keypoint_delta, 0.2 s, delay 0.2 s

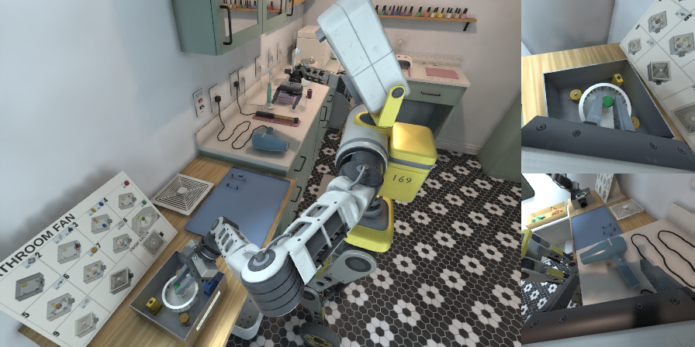R 117 532 1193, -44 57 -69, -85 0 53, 110. L -232 677 315, -64 64 -43, -56 0 83, 19. Base. Camera 773, 0 64 76, 100 0 0

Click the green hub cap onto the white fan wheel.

L500515502512501485491501515
